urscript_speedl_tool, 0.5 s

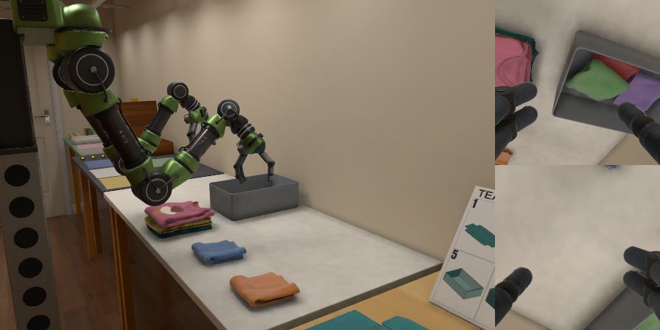R 20 331 1331, 10 100 0, -92 9 38, 80, tips 0 -49 146, 12 48 147, -12 48 147. L -182 261 1674, 21 96 -20, 72 -2 70, 70, tips 0 44 146, 12 -43 147, -12 -43 147. Base. Camera 538, -1 21 98, 100 3 0

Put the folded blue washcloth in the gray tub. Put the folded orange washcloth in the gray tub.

speedl(in_tool([0.001, -0.001, 0.001, 0.00, 0.00, 0.00]), a=5) # right
rq_move(93) # right
set_thumb([0.000, 0.000, 0.000]) # right
set_index([0.000, 0.000, 0.000]) # right
set_middle([0.000, 0.000, 0.000]) # right
speedl(in_tool([-0.002, -0.001, 0.000, 0.00, 0.00, 0.00]), a=5) # left
rq_move(113) # left
set_thumb([0.000, 0.000, 0.000]) # left
set_index([0.000, 0.000, 0.000]) # left
set_middle([0.000, 0.000, 0.000]) # left
set_base([-0.074, -0.306, -0.011])
